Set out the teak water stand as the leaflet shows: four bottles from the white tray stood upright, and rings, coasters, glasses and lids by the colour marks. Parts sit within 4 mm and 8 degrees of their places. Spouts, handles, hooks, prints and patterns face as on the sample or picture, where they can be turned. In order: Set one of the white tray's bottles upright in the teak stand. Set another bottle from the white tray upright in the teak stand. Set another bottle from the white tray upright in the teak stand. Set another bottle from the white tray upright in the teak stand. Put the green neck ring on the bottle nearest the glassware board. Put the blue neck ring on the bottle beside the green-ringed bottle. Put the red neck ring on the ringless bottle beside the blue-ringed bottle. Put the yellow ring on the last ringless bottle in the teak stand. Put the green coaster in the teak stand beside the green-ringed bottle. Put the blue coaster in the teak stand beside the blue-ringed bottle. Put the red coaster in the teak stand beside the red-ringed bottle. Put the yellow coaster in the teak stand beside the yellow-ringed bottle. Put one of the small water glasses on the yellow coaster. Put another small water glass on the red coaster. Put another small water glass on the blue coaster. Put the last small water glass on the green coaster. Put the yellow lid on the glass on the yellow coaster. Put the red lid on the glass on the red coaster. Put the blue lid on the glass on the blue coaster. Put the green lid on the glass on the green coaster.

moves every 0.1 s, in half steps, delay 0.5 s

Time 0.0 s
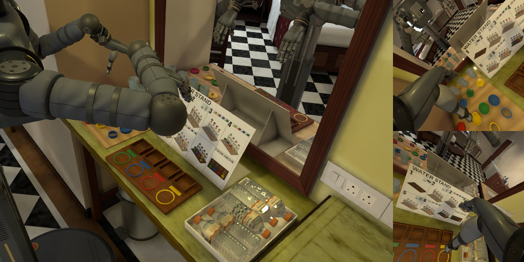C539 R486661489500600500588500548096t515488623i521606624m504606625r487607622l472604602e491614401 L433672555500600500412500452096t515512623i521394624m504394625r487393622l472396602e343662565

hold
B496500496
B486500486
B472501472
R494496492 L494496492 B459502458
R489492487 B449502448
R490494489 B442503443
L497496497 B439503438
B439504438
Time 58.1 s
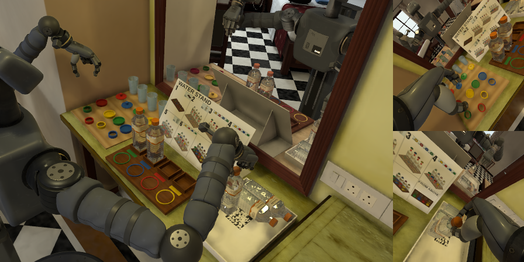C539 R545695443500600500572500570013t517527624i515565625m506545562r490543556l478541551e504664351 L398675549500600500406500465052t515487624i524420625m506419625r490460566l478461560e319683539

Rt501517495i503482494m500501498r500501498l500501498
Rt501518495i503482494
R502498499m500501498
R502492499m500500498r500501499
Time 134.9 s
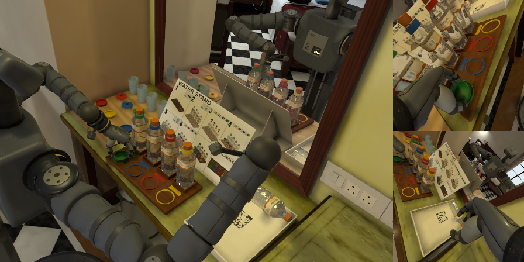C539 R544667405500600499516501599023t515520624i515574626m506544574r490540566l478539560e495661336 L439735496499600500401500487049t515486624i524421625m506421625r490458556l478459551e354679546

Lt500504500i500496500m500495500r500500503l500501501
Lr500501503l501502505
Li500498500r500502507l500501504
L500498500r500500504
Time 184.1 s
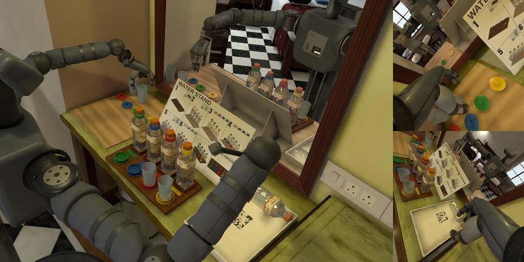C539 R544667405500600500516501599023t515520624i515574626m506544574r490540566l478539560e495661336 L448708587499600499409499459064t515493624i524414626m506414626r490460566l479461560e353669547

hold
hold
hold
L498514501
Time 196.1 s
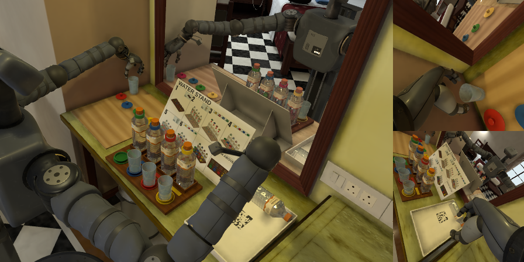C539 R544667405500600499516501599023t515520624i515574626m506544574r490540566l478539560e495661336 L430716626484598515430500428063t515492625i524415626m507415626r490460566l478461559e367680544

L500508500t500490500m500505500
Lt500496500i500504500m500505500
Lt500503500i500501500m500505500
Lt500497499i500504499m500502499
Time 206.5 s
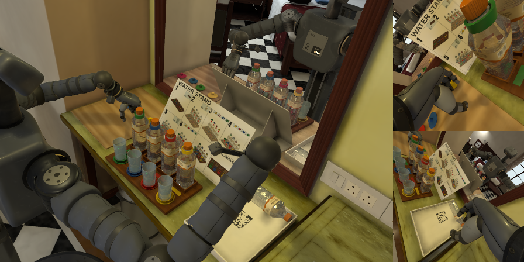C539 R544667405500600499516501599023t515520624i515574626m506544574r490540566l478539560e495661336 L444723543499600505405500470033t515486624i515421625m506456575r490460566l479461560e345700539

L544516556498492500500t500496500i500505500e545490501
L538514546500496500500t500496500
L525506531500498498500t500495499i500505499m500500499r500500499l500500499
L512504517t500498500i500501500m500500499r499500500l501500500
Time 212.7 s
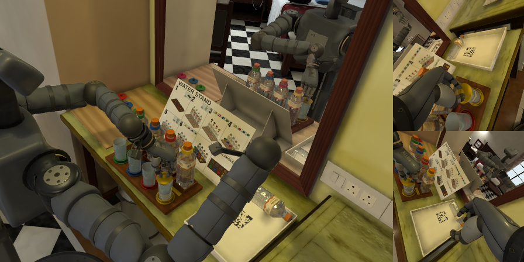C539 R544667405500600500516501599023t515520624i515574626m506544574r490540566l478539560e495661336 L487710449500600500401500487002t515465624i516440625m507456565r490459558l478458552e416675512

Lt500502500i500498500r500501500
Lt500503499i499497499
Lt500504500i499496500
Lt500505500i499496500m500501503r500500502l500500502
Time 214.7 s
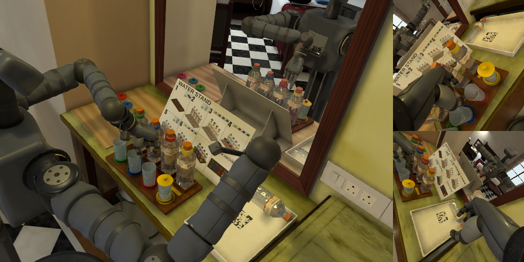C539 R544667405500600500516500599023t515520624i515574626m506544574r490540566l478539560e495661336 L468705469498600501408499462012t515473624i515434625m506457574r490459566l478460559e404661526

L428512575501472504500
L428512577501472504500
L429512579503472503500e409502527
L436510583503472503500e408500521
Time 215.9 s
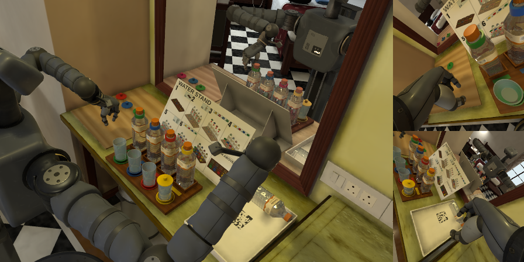C539 R544667405500600500516501599023t515520624i515574626m506544574r490540566l478539560e495661336 L424711521492600501448497415012t515473624i515434625m506457574r490459566l479461559e352663548

L495510604504472501500e500498500
L495512604504472501500
L495512604504474501500
L496516602501474502500
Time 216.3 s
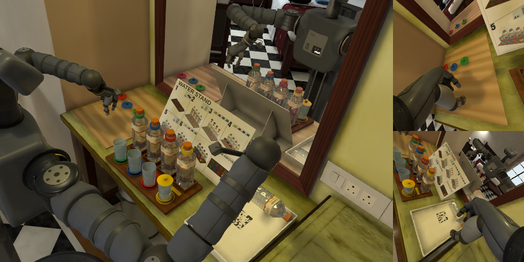C539 R544667405500600500516500599023t515520624i515574626m506544574r490540566l478539560e495661336 L420713543490599500466497406012t515473624i515434625m506457574r490459566l479461559e341665547

L496520602501472502500
L496524602504472501500
L496526602504474501500e539506501
L496530600504478501500e547504501
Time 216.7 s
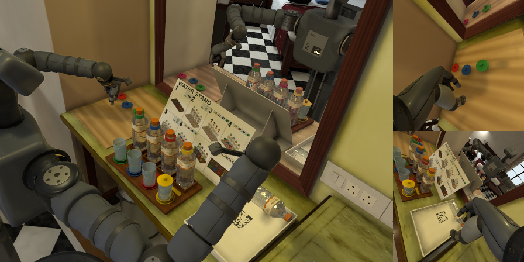C539 R544667405500600500516501599023t515520624i515574626m506544574r490540566l478539560e495661336 L419716566488599500486498401012t515473624i515434625m506457574r490459566l479461559e340665547

L497530596504482501500e546512497
Re499498498 L497528580502490500500e542516498
L497524561502494500500
L499516539
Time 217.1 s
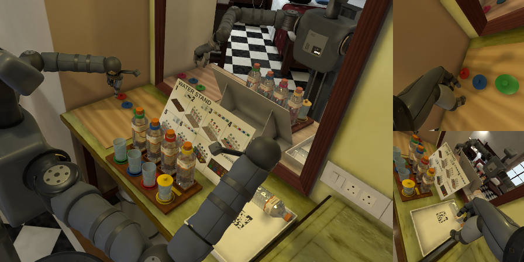C539 R544667405500600500516501599023t515520624i515574626m506544574r490540566l478539560e495661336 L418721588487599498507499400012t515473624i515434625m506457574r490459566l479461559e345667547

L502506519
hold
hold
L500498500
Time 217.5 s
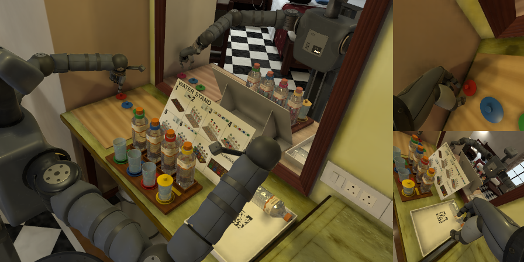C539 R544667405500600499516501599023t515520624i515574626m506544574r490540566l478539560e495660336 L416727607486599497518499402012t515473624i515434625m506457574r490459566l479461559e355669547

hold
L500502500
L500516498
L500530498
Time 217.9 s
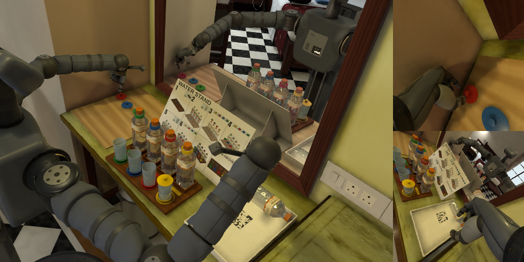C539 R544667405500600500516501599023t515520624i515574626m506544574r490540566l478539560e495661336 L417728611486599498519500402012t515473624i515434625m506457574r490459566l479461559e358671547

L500534500
L500530500t500496500i500504500
L500518500t500495500i500505500
L500508500t500495500i500505500
Lt500496500i500505500
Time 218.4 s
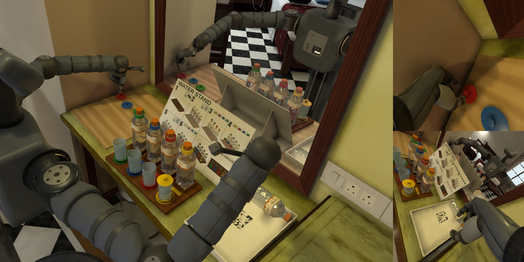C539 R544667405500600500516501599023t515520624i515574626m506544574r490540566l478539560e495661336 L417730611486599498519500402012t515473624i515434625m506457574r490459566l479461559e358671547

Lt500496500i500505500
Lt500496500i501505500
Lt500498499i500504499
L500500498t501493497i501507497m500500498r500500498l500500498
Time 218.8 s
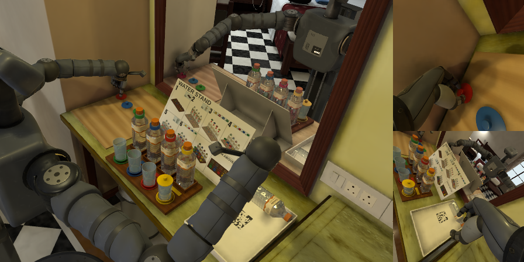C539 R544667405500600499516501599023t515520624i515574626m506544574r490540566l478539560e495661336 L417736611486599498519500402007t515469624i515437626m506457574r490459566l479461559e359674546

L500490492500504500500i501507497m500500497r500500497
L499476479500508500500t501491498i501508498m500500497l501500497
L502462451500516500500m500500497r500500497
L505456423500524500500m500500497r500500497l501499498e441476504
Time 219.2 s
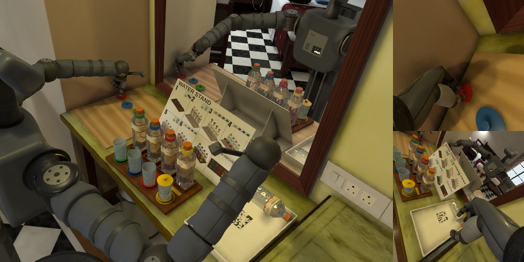C539 R544667405500600499516501599023t515520624i515574626m506544574r490540566l478539560e495661336 L417736611486599498519501402003t515467625i516440626m506457574r490459566l479461559e359674546

L504452408498530500500m500500497l500500498e437470503
L505450404498530500500m500500497r500500497l500500498
L505452404498530501500m500500497l500500498
L507448405498530500500
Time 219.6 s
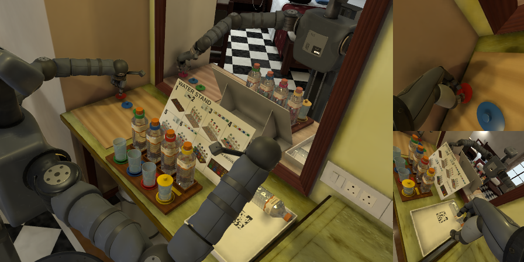C539 R544667405500600499516501599023t515520624i515574626m506544574r490540566l478539560e495661336 L417733608486599499514501401002t515466624i516441626m506457571r490459563l479461557e357673547

L505450404498530500500m500499498r500499498l500499499
L503452402500530502500
L506456401500532502500
L506462399498532500500e488478497
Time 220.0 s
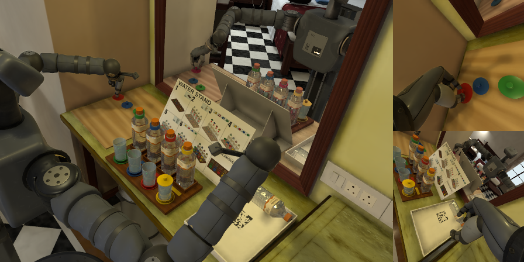C539 R544667405500600500516501599023t515520624i515574626m506544574r490540566l478539560e495661336 L418722589486599502493501400002t515466624i516441626m506456568r490460560l479461554e344668547

L507468397498532500500
L505472396498532501500
L505482394498530501500
L507490395498530500500
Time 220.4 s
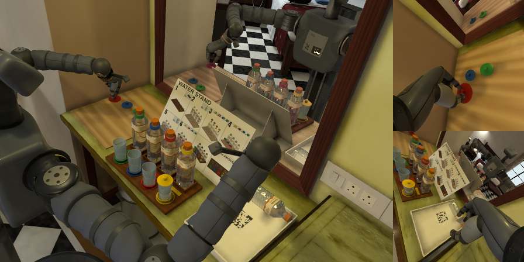C539 R544667405500600499516501599023t515520624i515574626m506544574r490540566l478539560e495661336 L419712568486599505471501404003t515466624i516441626m506455565r490459558l478460553e337665547

L512496394498532500500
L518498395500532502500
L528500396500532502500e567490504
L539502400498532501500e578488501
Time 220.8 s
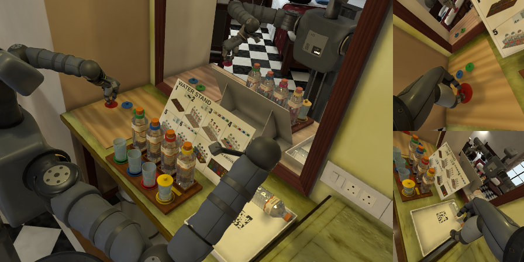C539 R544667405500600499516501599023t515520624i515574626m506544574r490540566l478539560e495661336 L420705546488599508449501414003t515466624i516441626m506455565r490459558l478460553e336661546

L550500405498532500500e588488495
L557500411498530500500
L564500415500530500500
L570500418500530500500
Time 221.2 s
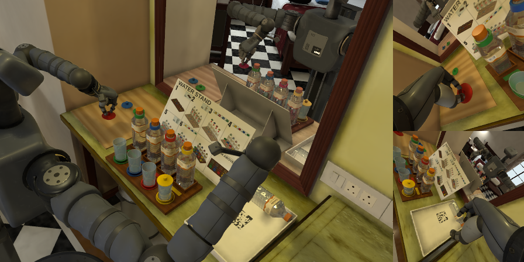C539 R544667405500600499516501599023t515520624i515574626m506544574r490540566l478539560e495661336 L423704523490599511430501428003t515466624i516441626m506455565r490459558l478460553e343661547

L571500421498530500500
L571500423498530500500e584498467
L571502423498532500500e579498464
L571502423500530498500e576498461
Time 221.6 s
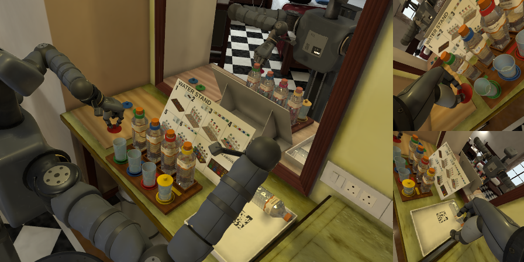C539 R544667405500600499516501599023t515520624i515574626m506544574r490540566l478539560e495661336 L435705503492599512416500446003t515466624i516441626m506455565r490459558l478460553e362658546

L572506423500526498500e575504457
L570510426500522500500e572506452
L559516436498514500500e560512455
L543518451499508498500e544514465
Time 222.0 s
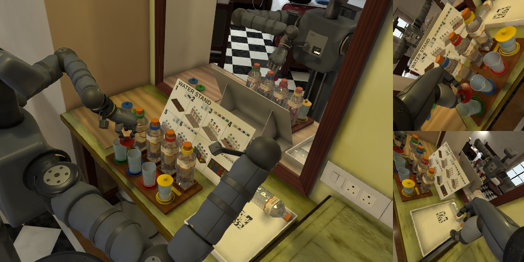C539 R544667405500600499516501599023t515520624i515574626m506544574r490540566l478539560e495661336 L450705486494599513406499467003t515466624i516441626m506455565r490459558l478460553e382658540

L526514471e526510478
L514510487
hold
hold
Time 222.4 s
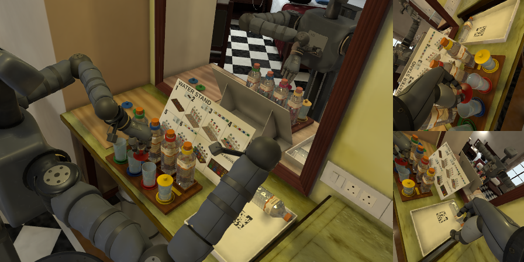C539 R544667405500600499516501599023t515520624i515574626m506544574r490540566l478539560e495661336 L465706470497599515401499485003t515466624i516441626m506455565r490459558l478460553e399658530

hold
hold
L503504505
L506510508
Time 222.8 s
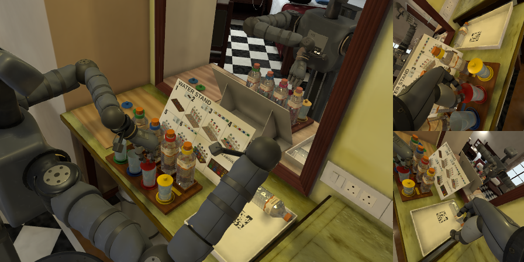C539 R544667405500600499516501599023t515520624i515574626m506544574r490540566l478539560e495661336 L471709464498599514401500487002t515466624i516441626m506455565r490459558l478460553e406660524

L505512505
L501512502t501494499i501506498m500500499r500499500l500499499
L500508500t500498499i500502499m500500499l500499500
L498506500t500501500i500499500m500500501r500501500l500500501
Lt500502500i500498500m500500501r500501500l500501501
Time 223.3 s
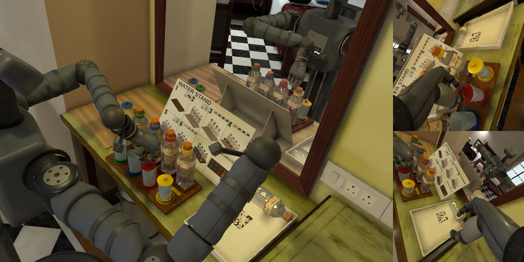C539 R544667405500600500516501599023t515520624i515574626m506544574r490540566l478539560e495661336 L471710464498599514401500487002t515466624i516441626m506455565r490459558l478460553e406661525

Lt500503500i499497500l500501500
L500502502t500504500i499496500
Lt500506500i499493500m500501503r500500503l500500502
Lt500504500i499495500m500502504r500500504l500500503
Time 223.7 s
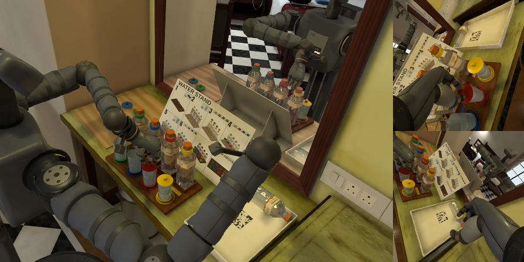C539 R544667405500600500516500599023t515520624i515574626m506544574r490540566l478539560e495661336 L472712465498599514401500487003t515466625i516441626m506455565r490458558l478459552e406662525

Lt500502500i500497500m500500503l501500503
L500496500m500500502l500500503
L500482500m500500502r500500502
L494468507500496500500m500500502l500500502
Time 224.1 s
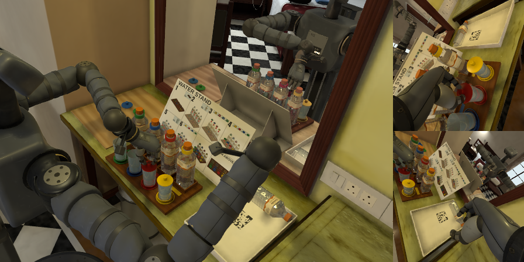C539 R544667405500600499516501599023t515520624i515574626m506544574r490540566l478539560e495661336 L472713465498599514401500487009t515470625i515437626m506455566r490459558l478460553e406663525

L470466532498486500500m500500502r500500502
L445470556499478498500m500500502r500500502e451484541
L429480573499472498500m500500502r500500502e434484552
L423488578498470500500m500500502l501501501e428492550
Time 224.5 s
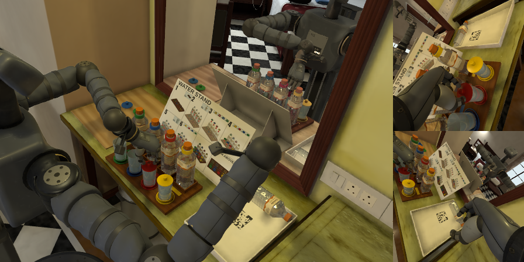C539 R544667405500600499516501599023t515520624i515574626m506544574r490540566l478539560e495661336 L472712465498599514401500487014t515473625i515433626m507456570r490459562l478460557e406663525

L423498580498470500500r500500501e423504547
L425506578498470500500e417504544
L425512578499468498500
L425512578499468498500
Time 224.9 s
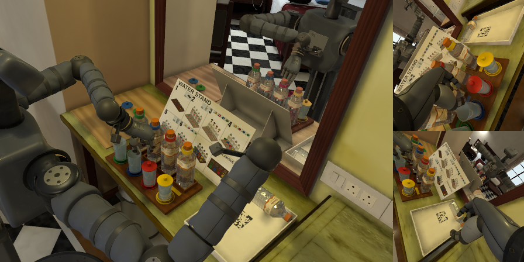C539 R544667405500600500516500599023t515520624i515574626m506544574r490540566l478539560e495661336 L464705473498599513403501475013t515473625i515433626m507456572r490459564l478460558e400659529

L427514579498470500500
L430516582498470500500
L437516588498468500500e397512518
L447516592499468498500e401508509
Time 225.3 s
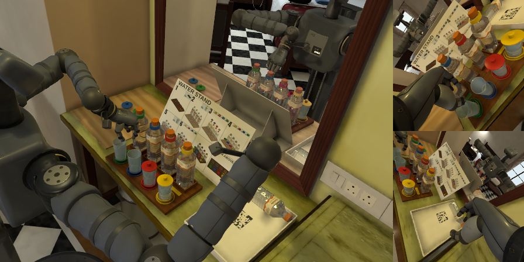C539 R544667405500600500516501599023t515520624i515574626m506544574r490540566l478539560e495661336 L447705490497599510411502454013t515473625i515433626m507456574r490459566l479461559e383659540

L460516597499468498500e409506502
L471518602499468498500
L484514605499468498500
L496514608499470498500
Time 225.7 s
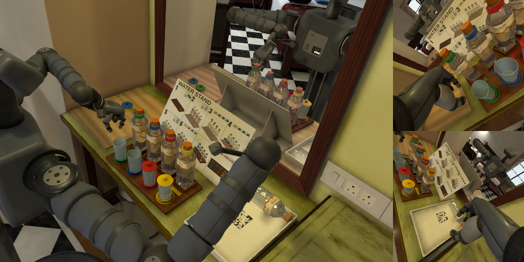C539 R544667405500600500516500599023t515520624i515574626m506544574r490540566l478539560e495661336 L432709507496600508424502435013t515473625i515433626m507456574r490459566l479461559e362663546

L502514608499470498500
L505516606499470498500
L507518607499470498500e502500500
L509520607499470498500
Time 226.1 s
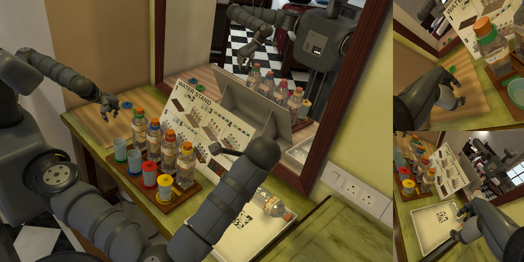C539 R544667405500600500516501599023t515520624i515574626m506544574r490540566l478539560e495661336 L424712529497600505442502418013t515473625i515433626m507456574r490459566l479461559e342664547

L509522605499470498500
L508528603499470498500
L508534601500474498500
L509536597500480498500
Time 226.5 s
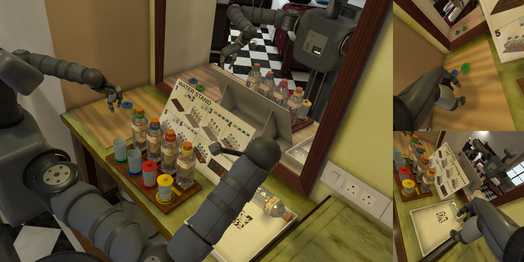C539 R544667405500600500516501599023t515520624i515574626m506544574r490540566l478539560e495661336 L424715552497600502462501407013t515473625i515433626m507456574r490459566l479461559e337667547

L506532584500486498500
L505526565
L505516538502498499500
L503510519
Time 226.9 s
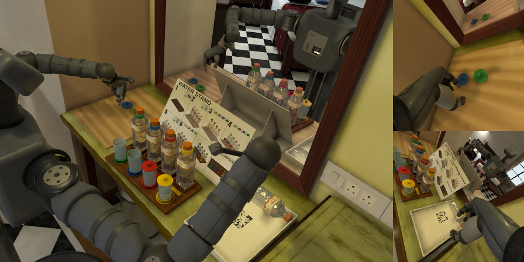C539 R544667405500600500516501599023t515520624i515574626m506544574r490540566l478539560e495661336 L426721575498600500484500401013t515473625i515433626m507456574r490459566l479461559e340668547

hold
hold
hold
hold
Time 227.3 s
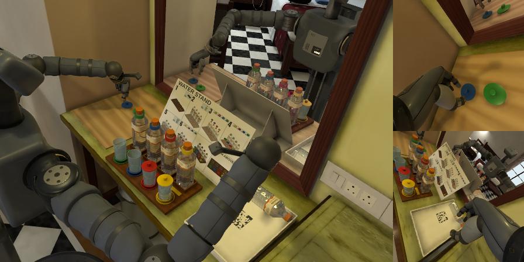C539 R544667405500600499516501599023t515520624i515574626m506544574r490540566l478539560e495661336 L427727591499600499492499400013t515473625i515433626m507456574r490459566l479461559e346671547

L500514500e502498500
L500530500
L500534500
L500530500t500495500i500506500
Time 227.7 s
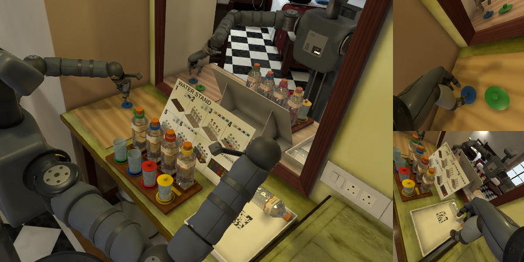C539 R544667405500600499516501599023t515520624i515574626m506544574r490540566l478539560e495661336 L427728593499600500492500400013t515473625i515433626m507456574r490459566l479461559e347672547

L500520500t500494500i500507500
L498510500i501508500
Lt500495500i501507500
L500500500t500495500
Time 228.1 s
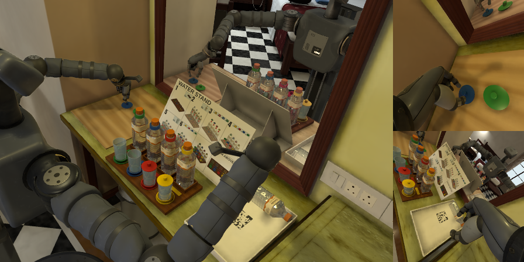C539 R544667405500600499516501599023t515520624i515574626m506544574r490540566l478539560e495661336 L427732593499600500492500400013t515473625i515433626m507456574r490459566l479461559e347672547

Lt501497499i501505498
Lt501493497i501509496m500500498r500500498l500500499
L499500498m500500497r500500497l500500497
L498488491500504500500t501492498i501507498m500500497
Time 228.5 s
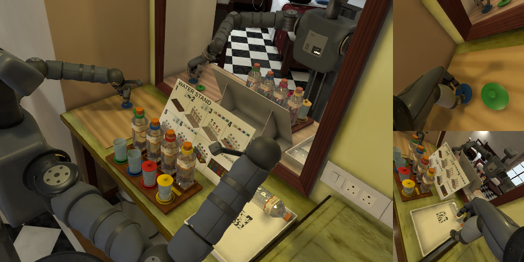C539 R544667405500600499516501599023t515520624i515574626m506544574r490540566l478539560e495661336 L427736593500600500492500400005t515468625i516440626m507456574r490459566l479461559e348675547

L499474479500510500500m500500497r500500497
L498462450500520500500m500500497r500500497l501499498
L494456422500528500500i501508498m500500497l501499498
L491452409500534500500m500500497r500500497l500499498e453478497
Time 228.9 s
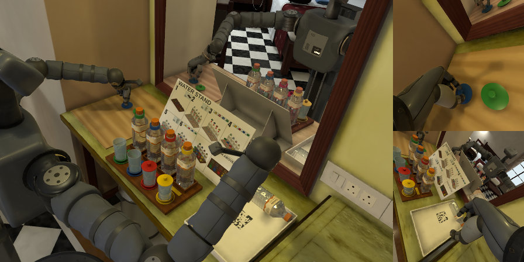C539 R544667405500600499516501599023t515520624i515574626m506544574r490540566l478539560e495661336 L427736593500600500492500400003t515468624i516442625m507456573r490459565l479461559e348675547

L492450405498536500500e458476496
L495450402498536500500m500500497r499499498l500500498e464478495
L496452400498536501500e468480496
L500452401500536502500
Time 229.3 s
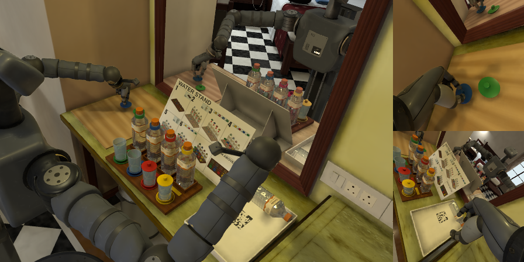C539 R544667405500600499516501599023t515520624i515574626m506544574r490540566l478539560e495661336 L427730585500600501482500402003t515467624i516442626m507456569r491459561l479460555e344673547

L502458400500536502500
L506460399498536500500
L510464400498536500500
L515468397498538500500
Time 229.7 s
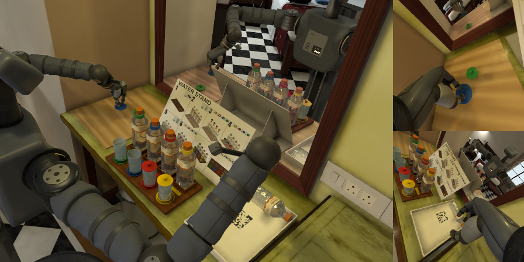C539 R544667405500600499516501599023t515520624i515574626m506544574r490540566l478539560e495661336 L426719564500600501457501410003t515467625i516442626m507456566r490459558l479460553e334668546

L519472396498538501500e534480504
L525476397498536501500
L529480398500536500500
L533488399500538500500
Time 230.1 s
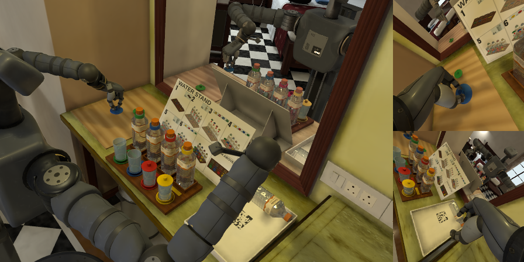C539 R544667405500600500516501599023t515520624i515574626m506544574r490540566l478539560e495661336 L426710543500600501435501424003t515467625i516442626m507456565r490459558l479460553e332665546

L539492400498538500500
L546500404498536500500e585492496
L552508406498536500500
L559516411500532500500
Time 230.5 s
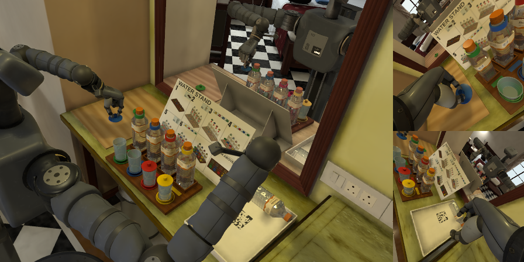C539 R544667405500600499516501599023t515520624i515574626m506544574r490540566l478539560e495661336 L431705521500600500417500445003t515467625i516442626m507456565r490459558l479460553e338662547

L561522418500524500500
L554522433498516500500
L542518448498508500500
L526512469
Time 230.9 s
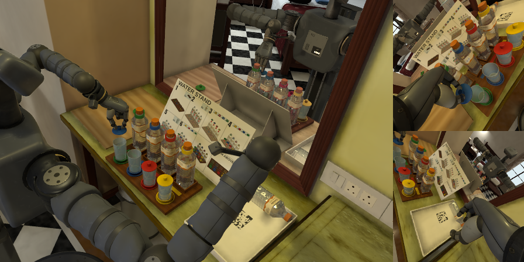C539 R544667405500600499516501599023t515520624i515574626m506544574r490540566l478539560e495661336 L440704500500600501405500470003t515467625i516442626m507456565r490459558l479460553e354660547

L514506485
hold
hold
hold
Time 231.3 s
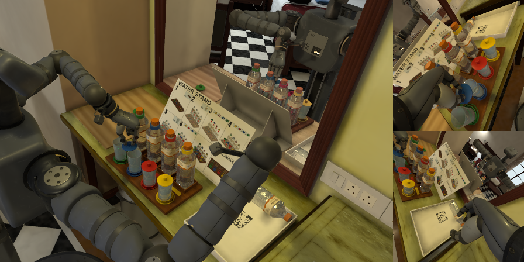C539 R544667405500600499516501599023t515520624i515574626m506544574r490540566l478539560e495661336 L452708483499600500401499486003t515467625i516442626m507456565r490459558l479460553e375663543

hold
L502506500e500494500
L504512501
L504512501
